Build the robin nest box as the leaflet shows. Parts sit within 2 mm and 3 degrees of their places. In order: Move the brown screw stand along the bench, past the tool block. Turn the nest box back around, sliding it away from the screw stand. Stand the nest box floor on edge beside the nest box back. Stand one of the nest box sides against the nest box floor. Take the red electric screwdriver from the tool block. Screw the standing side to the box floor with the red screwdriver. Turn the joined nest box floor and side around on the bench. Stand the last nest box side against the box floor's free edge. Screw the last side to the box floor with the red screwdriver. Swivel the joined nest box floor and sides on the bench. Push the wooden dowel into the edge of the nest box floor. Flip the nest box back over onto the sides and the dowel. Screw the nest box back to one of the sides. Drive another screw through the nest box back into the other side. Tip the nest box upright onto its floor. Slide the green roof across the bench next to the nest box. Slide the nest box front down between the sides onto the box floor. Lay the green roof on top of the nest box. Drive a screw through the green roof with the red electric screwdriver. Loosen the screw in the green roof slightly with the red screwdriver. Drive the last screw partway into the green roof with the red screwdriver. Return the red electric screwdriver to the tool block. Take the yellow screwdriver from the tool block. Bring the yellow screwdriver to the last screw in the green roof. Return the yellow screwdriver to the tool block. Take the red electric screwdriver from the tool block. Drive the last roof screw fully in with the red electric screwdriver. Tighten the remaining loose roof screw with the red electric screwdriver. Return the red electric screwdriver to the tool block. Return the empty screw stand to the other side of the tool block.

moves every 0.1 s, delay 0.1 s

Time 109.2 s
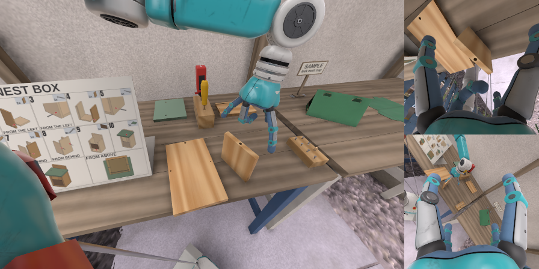C543 R613454246448546572583507556126t500427623i572500623m500572623r428500623e625487167 L527558314481597488582523552067t500598605i579500620m500517579r421500620e467493331 E535542

B501500497
B502500489
B504500475
L500499498 B507499462
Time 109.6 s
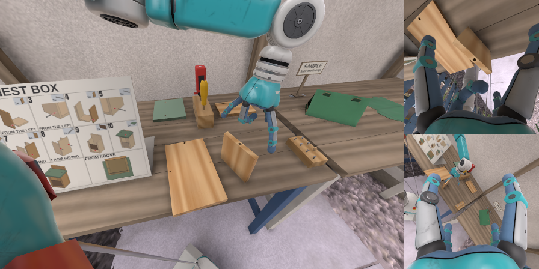C543 R613454246448546572583507556126t500427623i572500623m500572623r428500623e625487166 L527558314481597487582523552067t500598605i579500620m500517579r421500620e468493331 E535542

R500499497 B509498451
B510496444
R501499500 L501499501 B512495437
B514493434
